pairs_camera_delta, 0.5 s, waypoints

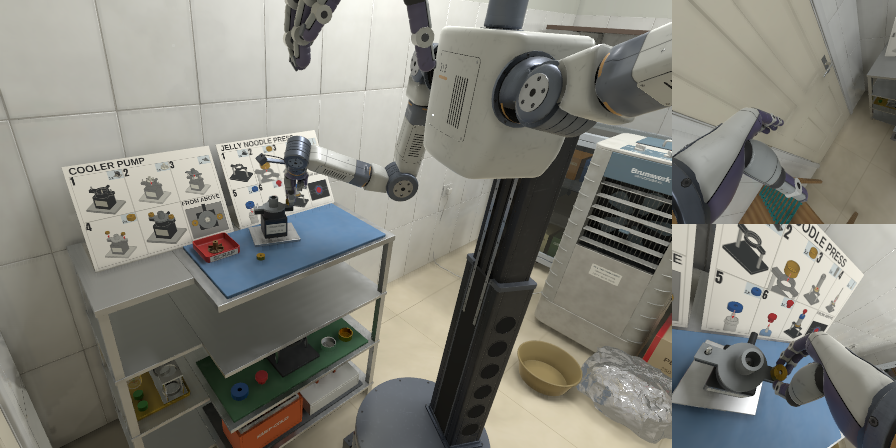R -146 -76 1280, -5 88 47, -14 -47 87, 16, tips 14 32 124, 23 66 125, 6 60 123, -10 43 56, -22 42 51. L 26 -149 348, -6 88 47, 97 -5 22, 96, tips 15 12 123, 21 -106 124, 4 -106 125, -13 -107 122, -28 -104 102. Camera 676, 6 -88 -47

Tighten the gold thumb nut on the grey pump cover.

R: position x=-5 y=-1 z=+0 rotation rx=+1.4 ry=-22.0 rz=-11.1 grip=+7 thumb thumb_x=-1 thumb_y=-3 thumb_z=+0 index index_x=+0 index_y=+4 index_z=+0 middle middle_x=+0 middle_y=+4 middle_z=+0 ring ring_x=+0 ring_y=+0 ring_z=+0 little little_x=+1 little_y=-1 little_z=+1 | L: position x=-3 y=+1 z=+0 rotation rx=+0.0 ry=+0.0 rz=-0.1
